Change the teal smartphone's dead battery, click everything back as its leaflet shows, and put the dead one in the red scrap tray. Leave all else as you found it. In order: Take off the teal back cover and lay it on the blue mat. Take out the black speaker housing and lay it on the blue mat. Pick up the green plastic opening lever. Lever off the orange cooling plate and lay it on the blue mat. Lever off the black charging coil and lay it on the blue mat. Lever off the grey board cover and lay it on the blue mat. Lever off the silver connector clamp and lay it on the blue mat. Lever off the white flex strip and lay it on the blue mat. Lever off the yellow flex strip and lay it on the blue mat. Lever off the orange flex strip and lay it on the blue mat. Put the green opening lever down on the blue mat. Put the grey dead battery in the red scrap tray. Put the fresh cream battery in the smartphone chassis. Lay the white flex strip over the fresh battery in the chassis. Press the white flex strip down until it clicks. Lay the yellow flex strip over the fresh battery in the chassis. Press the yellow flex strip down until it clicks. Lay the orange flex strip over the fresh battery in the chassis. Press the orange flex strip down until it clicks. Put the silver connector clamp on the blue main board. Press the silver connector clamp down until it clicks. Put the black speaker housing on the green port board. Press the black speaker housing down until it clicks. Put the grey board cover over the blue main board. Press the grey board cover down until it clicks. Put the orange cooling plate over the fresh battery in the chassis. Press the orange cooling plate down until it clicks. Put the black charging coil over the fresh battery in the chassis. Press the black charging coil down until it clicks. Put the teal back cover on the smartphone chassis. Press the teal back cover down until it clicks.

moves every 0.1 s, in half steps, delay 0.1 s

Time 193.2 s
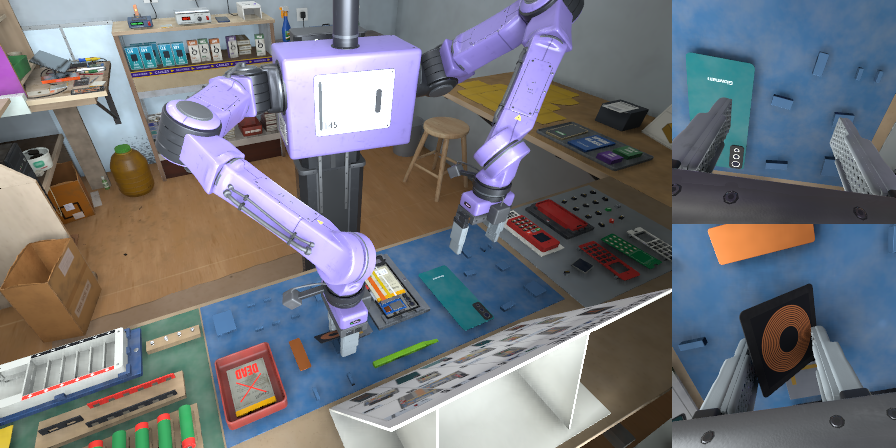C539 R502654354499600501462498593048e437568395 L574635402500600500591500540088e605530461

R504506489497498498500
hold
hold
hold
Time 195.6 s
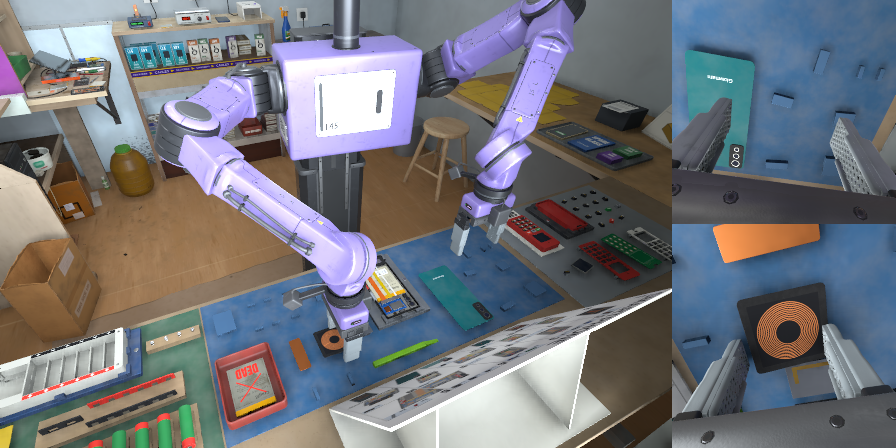C539 R502653354499600500461499592066e436568395 L574636401500600500591500540088e605530461

R500496500
hold
R500494500
R500492500
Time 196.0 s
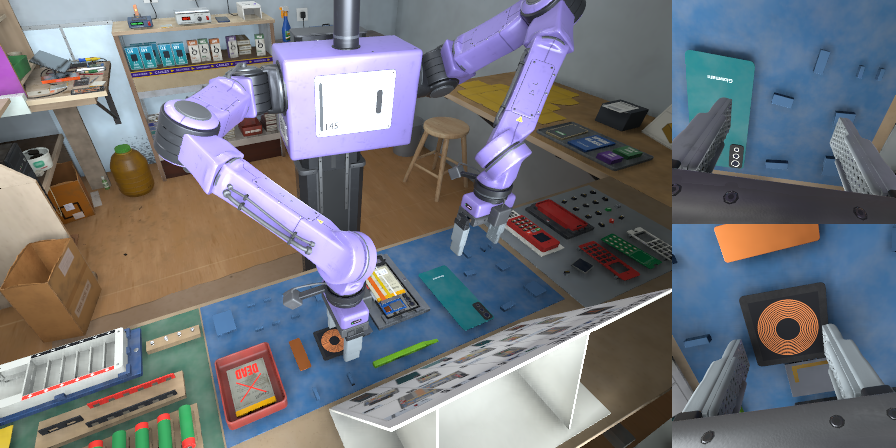C539 R502653354499600500461500592066e436567395 L574636401500600500591500540088e605530461

R500488500
R500486500
R500486500
R500488500
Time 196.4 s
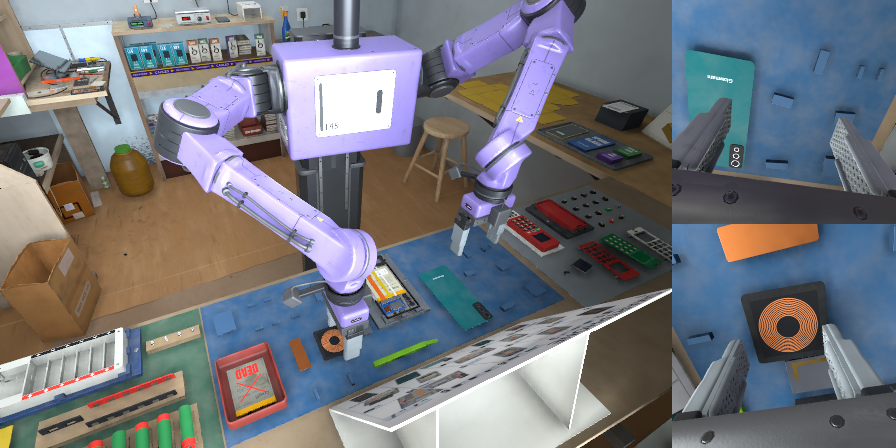C539 R502651353500600500461500592066e436567395 L574636401500600500591500540088e605530461

hold
hold
hold
hold
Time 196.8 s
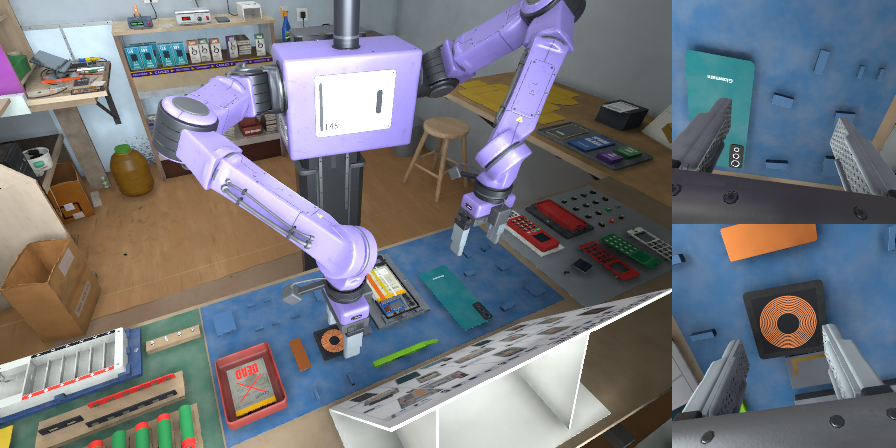C539 R502650353499600500462500592066e436566395 L574636401500600500591500540088e605530461

R509500512
R520502526498498499497
R534506544498496499500
R543512553
R539518549500496500500
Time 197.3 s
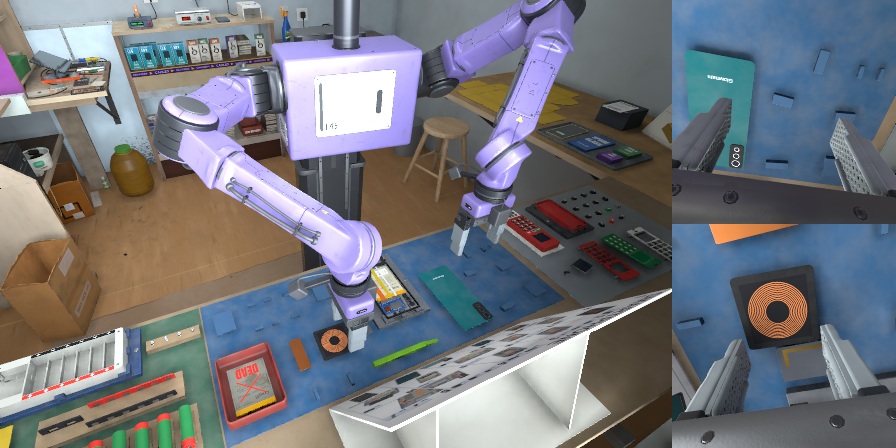C539 R506651358500600499460500592063e437566395 L574636401500600500591500540088e605530461

R528524535
R517522519
R507516509
L500500500
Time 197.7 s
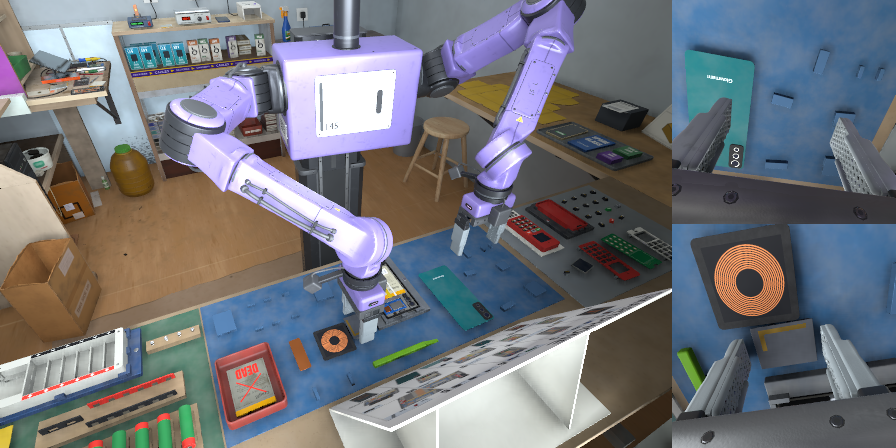C539 R510654363500600500459500591063e439567395 L574636401500600500591500540088e605530461

R499504502
hold
R500502500500500500484
R500500500
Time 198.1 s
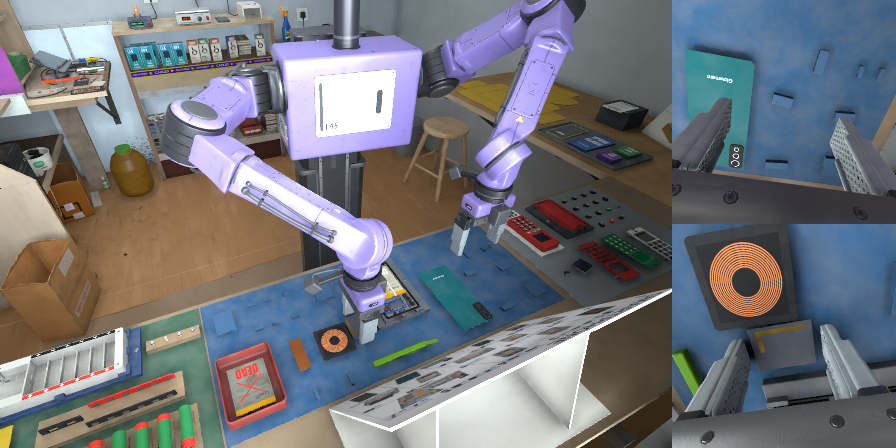C539 R510655363500600500459500591063e439567395 L574636401500600500591500540088e605530461

hold
hold
R500500500500500500495
hold
R500500500
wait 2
R500496500
R500490500
R500474500
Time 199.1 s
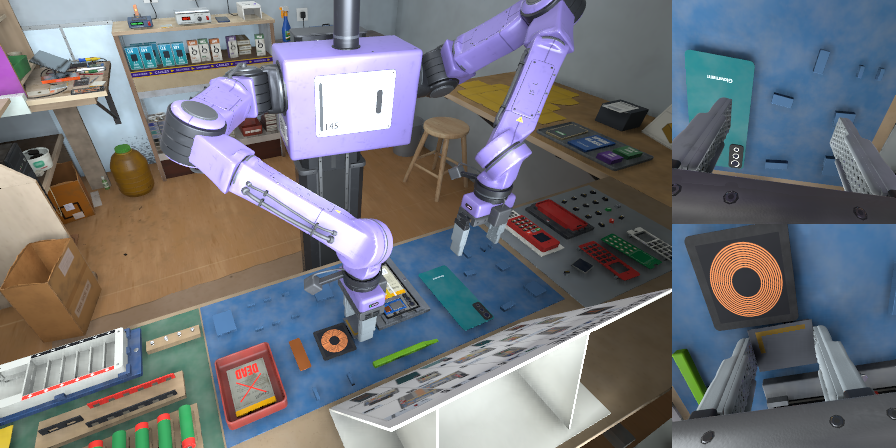C539 R510654363500600500459500591051e439567395 L574636401500600500591500540088e605530461

R502460501500498500500
R505452503500490500500
R509454505500480500500
R514466508500468500500
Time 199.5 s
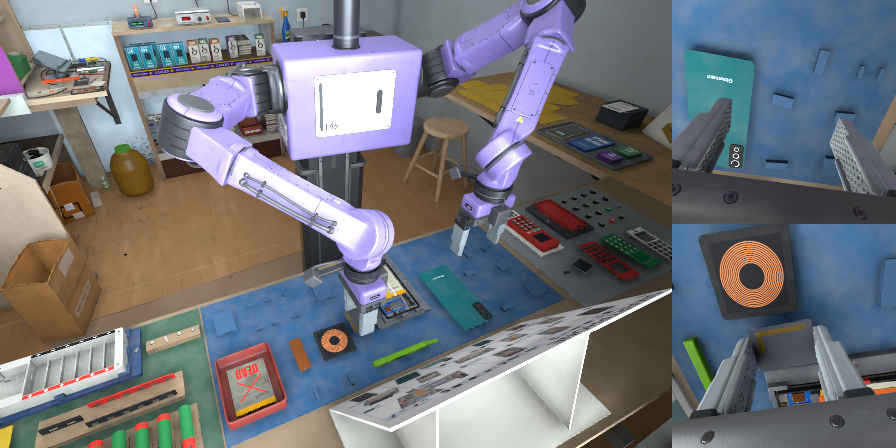C539 R510648363500600500456500590051e438564395 L574636401500600500591500540088e605530461

R517480510500458500500
R521492512500452500500
R522498511500448500500
R522498511500448500500
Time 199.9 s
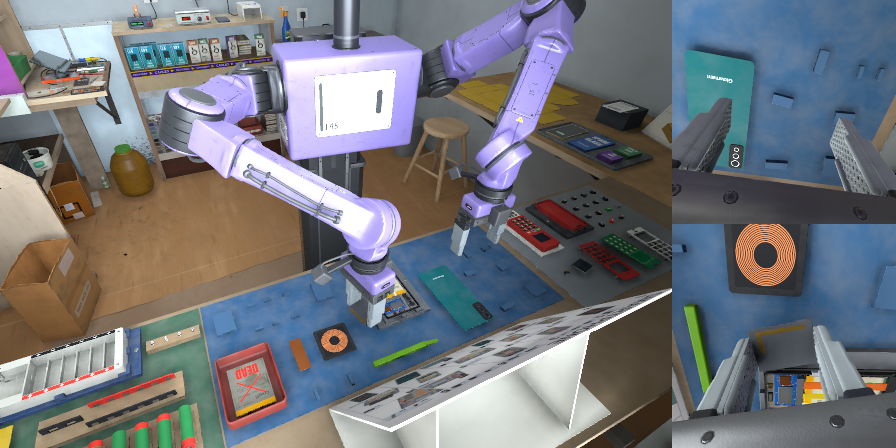C539 R513646365500600500439500579051e439562396 L574636401500600500591500540088e605530461

R522498511500446500500
R522498511500446500500
R522500511500446500500
R523500512500448500500
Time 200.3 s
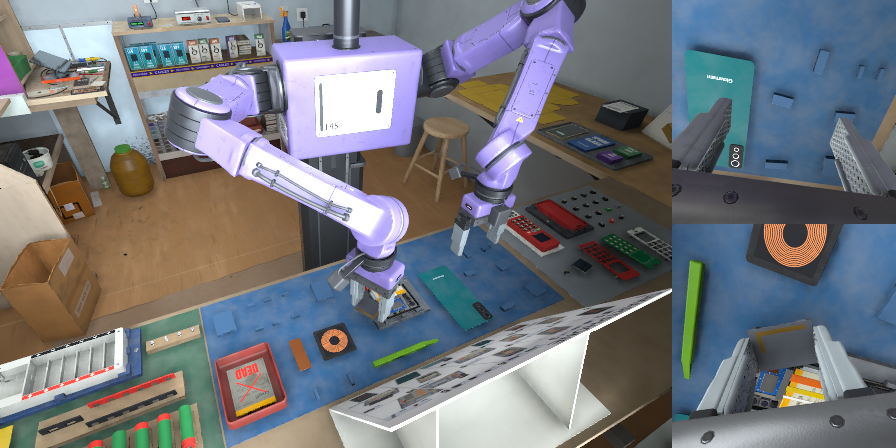C539 R516645366500600500419500558051e442562395 L574636401500600500591500540088e605530461

R523500512500448500500
R521500512501448498500
R521498512501448498500
R521498512500448500500
